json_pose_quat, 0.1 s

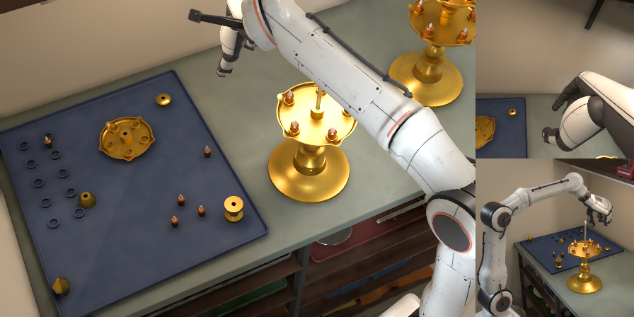R 691 -7 249, 21 19 -96, 74 -67 3, 26, tips 21 34 177, 21 99 178, 9 62 105, -14 57 94, -30 55 84. Base. Camera -40 506 1182, 46 -34 -82, -60 -80 -1
{"arm": {"position": [0.691, -0.007, 0.249], "rotation": [0.046, -0.904, -0.403, -0.135], "gripper": 0.026, "thumb": [0.021, 0.034, 0.177], "index": [0.021, 0.099, 0.178], "middle": [0.009, 0.062, 0.105], "ring": [-0.014, 0.057, 0.094], "little": [-0.030, 0.055, 0.084]}, "base": [0.000, 0.000, 0.000]}

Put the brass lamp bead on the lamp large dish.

{"arm": {"position": [0.729, -0.001, 0.212], "rotation": [0.054, -0.878, -0.455, -0.141], "thumb": [0.021, 0.033, 0.176], "little": [-0.030, 0.056, 0.084]}}
